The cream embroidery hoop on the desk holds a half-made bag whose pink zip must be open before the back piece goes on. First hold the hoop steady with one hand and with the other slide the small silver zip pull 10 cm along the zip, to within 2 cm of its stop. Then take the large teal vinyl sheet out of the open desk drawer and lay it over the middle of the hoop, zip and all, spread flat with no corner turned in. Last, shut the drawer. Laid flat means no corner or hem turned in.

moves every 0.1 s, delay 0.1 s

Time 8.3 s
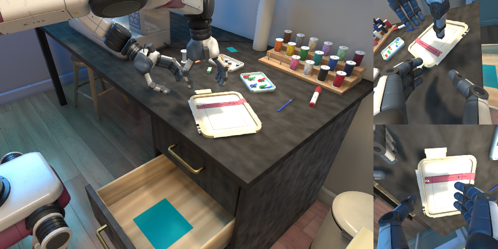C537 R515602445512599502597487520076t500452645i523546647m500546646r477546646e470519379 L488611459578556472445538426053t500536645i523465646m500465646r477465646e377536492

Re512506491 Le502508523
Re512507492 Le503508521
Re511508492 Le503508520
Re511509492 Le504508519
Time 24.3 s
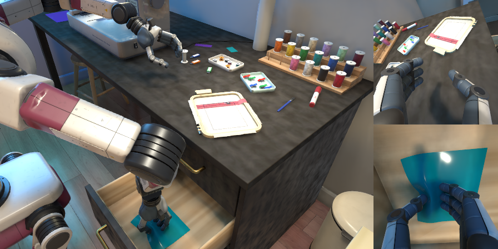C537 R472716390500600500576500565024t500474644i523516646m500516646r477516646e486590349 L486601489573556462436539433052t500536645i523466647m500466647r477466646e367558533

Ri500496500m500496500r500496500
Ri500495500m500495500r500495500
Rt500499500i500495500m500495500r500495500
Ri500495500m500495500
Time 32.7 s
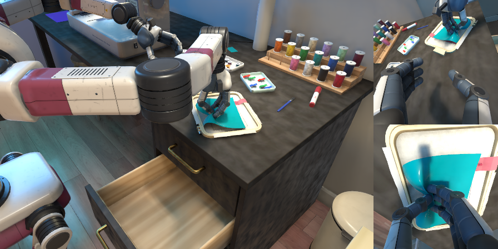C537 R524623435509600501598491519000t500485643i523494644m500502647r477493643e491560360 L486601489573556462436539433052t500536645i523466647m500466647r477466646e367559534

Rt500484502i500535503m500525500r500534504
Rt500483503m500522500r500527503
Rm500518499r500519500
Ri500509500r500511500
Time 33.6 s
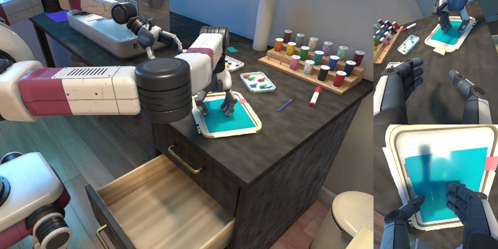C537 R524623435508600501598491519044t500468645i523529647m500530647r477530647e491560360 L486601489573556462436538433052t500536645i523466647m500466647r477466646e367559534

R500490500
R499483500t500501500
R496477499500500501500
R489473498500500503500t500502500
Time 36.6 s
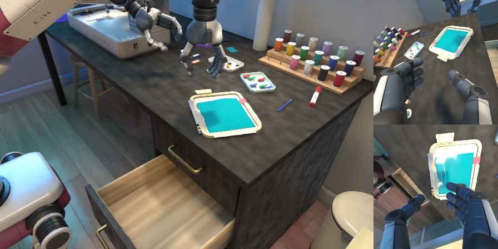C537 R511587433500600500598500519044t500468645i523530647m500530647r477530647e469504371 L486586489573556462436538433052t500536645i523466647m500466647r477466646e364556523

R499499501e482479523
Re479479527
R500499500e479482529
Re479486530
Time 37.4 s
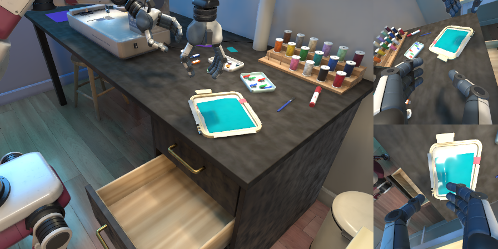C537 R512587433500600500598500519044t500468645i523530647m500530647r477530647e454492391 L486586489573557462436538433052t500536645i523466647m500466647r477466646e364556523

Re482503533
Re481505533
Re482509534
R498501500t500505500i500495500m500495500r500494500e483510530
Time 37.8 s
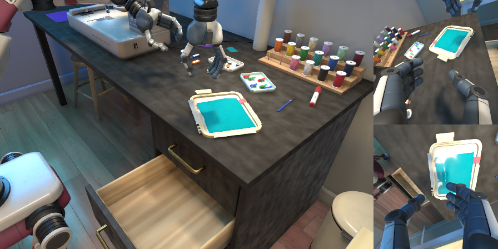C537 R512586433500600500598500519044t500468645i523530647m500530647r477530647e444494409 L486586489573557462436538434052t500536645i523466647m500466647r477466646e364556523

R495504497500499500500t500512500i500488500m500488500r500487500e488504516
R490507490500497500500t500512500i500488500m500488500e490496504
R481510481500494500500t500512500i500488500m500488500r500488500e490488495
R472516474500492500500t500505500i500494500m500494500r500494500e489483489
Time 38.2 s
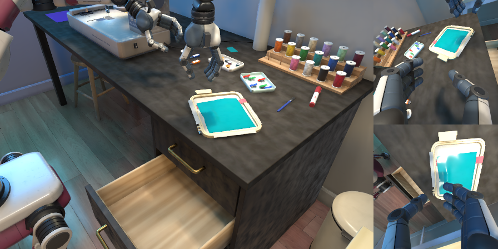C537 R510588431500600500598500521028t500476645i523521647m500521647r477521647e440495413 L486586489573557462436538433052t500536645i523466647m500466647r477466646e364556523

R467521470500490500500t500505500i500495500m500496500r500496500
R464522467500489500500t500503499i500498499m500498499r500498499
R463522466500489500500t500508497i500496498m500496498r500495498e491485485
R464523466499490500500t500502499i500498499m500498499r500498499e490493497
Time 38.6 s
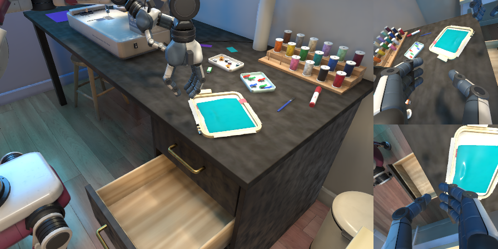C537 R496596418500600501594499535015t500482645i523515647m500515647r477515647e436487407 L486586489573557462436538434052t500536645i523466647m500466647r477466646e364556523

R465526468499490500500t500505498i500497499m500497499r500497499e492498504
R467529469500490500500t500507497i500496499m500496499r500496499e502500499
R470534470500491500500t500508497i500496499m500496499e518501485
R473540474500492499500t500496502i500503501m500503501r500503501e532505474
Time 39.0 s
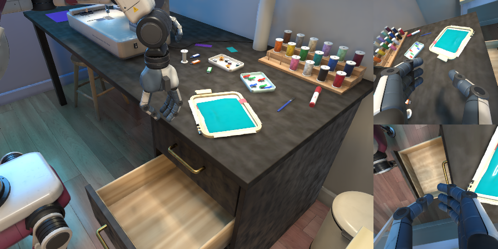C537 R481607404501600501588499548007t500487643i523512645m500512645r477511646e434485405 L486586489573556462436538434052t500536645i523466647m500466647r477466646e364556523

R477545478501493499500t500494504i500504502m500504502e544513467
R480546481501494499500e552522460
R483548483501494498500t500497502e556533456
R485549485502495498500e554544457
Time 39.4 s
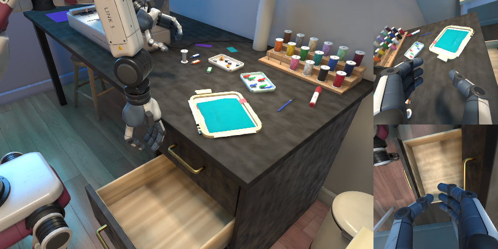C537 R471626394502600502582497557010t500485645i523513646m500513646r477513646e452490391 L486586489573556462436538433052t500536645i523466647m500466647r477466646e364556523

R484549483501496498500e550551456
R481547482502496497500e543556454
R477543478503496496500
R474539475503497496500
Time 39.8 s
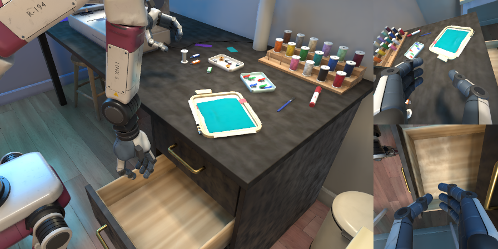C537 R463647387505600504577494563011t500485645i523514647m500514647r477514646e474512373 L486586489573556462436538433052t500536645i523466647m500466647r477466646e365556523

R469532470504498495500
R465527467505499495500
R463524466505500495500
R464523467505500494500
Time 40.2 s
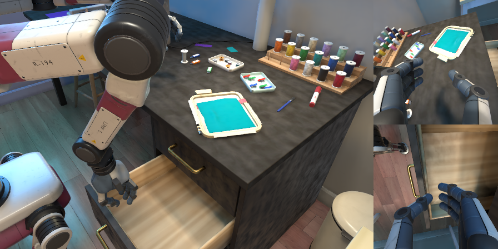C537 R451662375511599510574485565012t500485645i523514647m500514647r477514646e481537349 L486586489573557462436538434052t500536645i523466647m500466647r477466646e365556524

R470525472505500494500
R478530479505500494500
R488535488504500495500
R495536494504500496500
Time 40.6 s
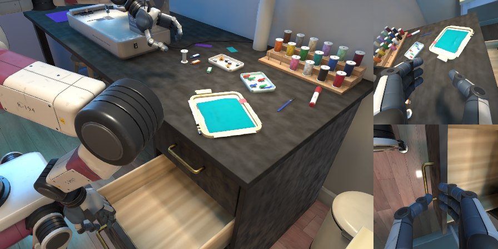C537 R438675362521596518572472563011t500485645i523514647m500514647r477514646e476564330 L486586489573557462436538433052t500536645i523466647m500466647r477466646e365557524

R501533501504500496500
R505527505503500497500
R510516510502500498500
R518506516502500499500m500501500e502497507
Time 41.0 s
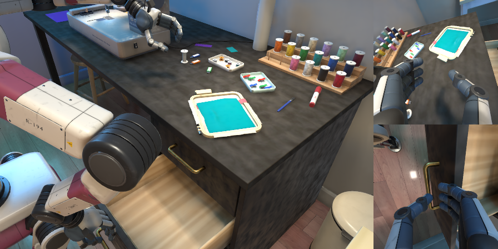C537 R438687363526594522571466562010t500485645i523513647m500513647r477513646e475574334 L486586489573557462436538434052t500536645i523466647m500466647r477466646e365557524

R529503525503500498500m500504501e503491508
R536503531503500496500i500507502m500507502r500507503e506492512
R540503535504499495500i500508502m500508502r500509503
R543503538504499495500i500509502m500510503r500510503
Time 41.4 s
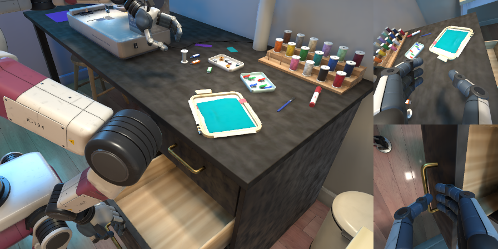C537 R446688370530592526570460560006t500485645i523508645m500508645r477508645e476573336 L485585488573556462436539434052t500536645i523466647m500466647r477466646e364556523

R544502539505500495500i500510503m500510503r500511503
R544501539505500495500i500510503m500511503r500511503
R544501539505499494500i500511503m500511503r500512503e505496517
R544500540504499494500i500511503m500512503r500512503e505497518
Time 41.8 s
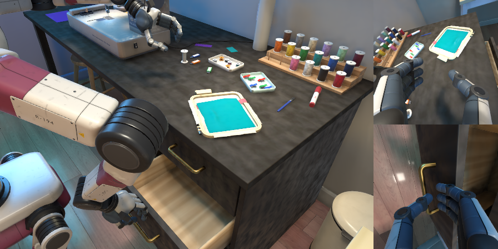C537 R462689383537587532566451557007t500485645i523510646m500510646r477510646e479572342 L486586488573556462436538434052t500536645i523466647m500466647r477466646e364556523

R543499539505500494500i500511502r500512503
R544499540505500494500i500511502m500512503r500512503
R543498539505499494500
R540497537504499494500i500511502r500512502
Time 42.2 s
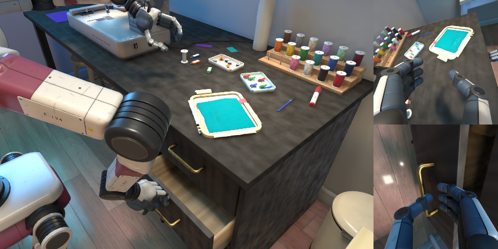C537 R479690397544581538562442553010t500485645i523512646m500512646r477512647e480573349 L486586489573557462436538433052t500536645i523466647m500466647r477466646e365556523

R532497529503499496500m500511502
R524497523502500497500i500510502
R518497517
R516497516
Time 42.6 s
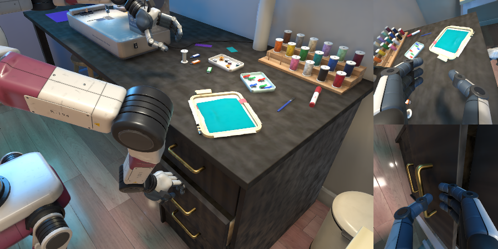C537 R490690408549577542558436550012t500485645i523515647m500515647r477514647e481573355 L486586489573557462436538434052t500536645i523466647m500466647r477466646e364556523

R516496515m500509501
R515496515500499500500
R514496514i500508502m500508501r500509502e501497505
R513496513
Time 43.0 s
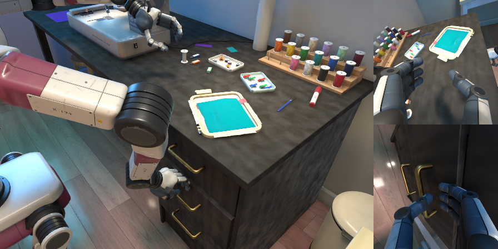C537 R494690411549576542558435550012t500485645i523515647m500515647r477515647e481573358 L486586489573557462436538434052t500536645i523466647m500466647r477466646e364556523

Ri500507502
Rm500508502r500508502
hold
Rm500508502
R506497506t500495500i500512501m500513502r500514502
R502496503t500486500i500523500m500524501r500525501
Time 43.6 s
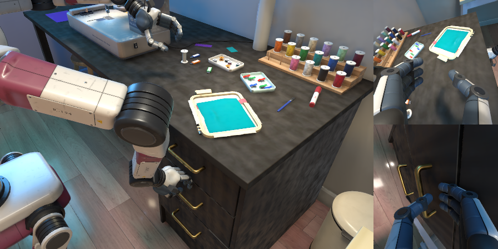C537 R496690413549576543558435550012t500485645i523514647m500514646r477514647e481573358 L486586488573557462436538434052t500536645i523466647m500466647r477466646e364556523

R497493499t500478500i500534499m500529501r500532500
R488490490t500476500i500534498m500537498r500541497
R480488483i500534496m500535496r500536495
R474489477i500522496m500521496r500527494
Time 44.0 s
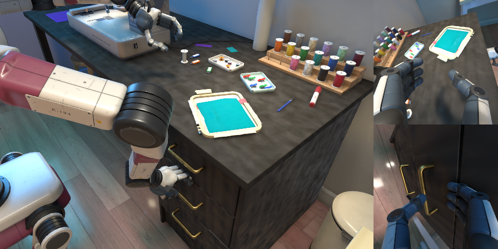C537 R493688411549576543557435550051t500468646i523538647m500537647r477537647e481572356 L486586489573556462436538434052t500536645i523466647m500466647r477466646e364556523

R473490477i500498500m500497500r500498500
R480492483i500487503m500486502r500485503
R488495490i500485503r500481504
R495497496i500490502m500491501
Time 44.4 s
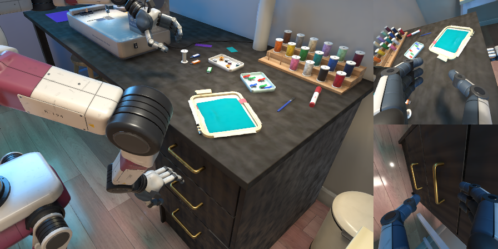C537 R482683401549576542557435550071t500458645i523548646m500547646r477550646e480570348 L486586489573557462436538433052t500536645i523466647m500466647r477466646e365556523

Ri500495500
hold
hold
hold
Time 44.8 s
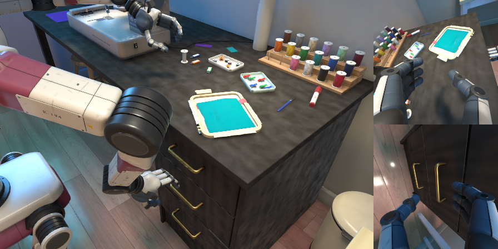C537 R481683401549576542557435550067t500457645i523541647m500542647r477542647e480570347 L486586489573557462436538433052t500536645i523466647m500466647r477466646e365556523

hold
hold
hold
hold
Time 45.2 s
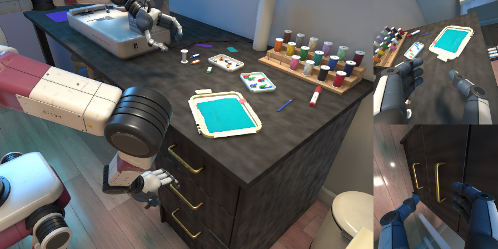C537 R481683401549576542557435550067t500457645i523541646m500541647r477541647e480570347 L486586489573557462436538433052t500536645i523466647m500466647r477466646e365556523

hold
hold
hold
hold
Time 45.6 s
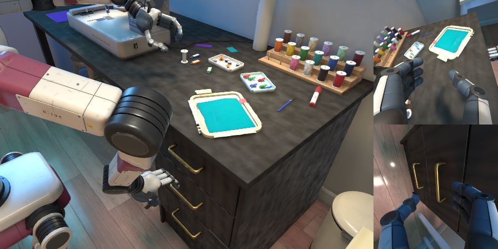C537 R481683401549576542557435550067t500457645i523541646m500541647r477541647e480570347 L486586489573557462436538433052t500536645i523466647m500466647r477466646e365556523

done
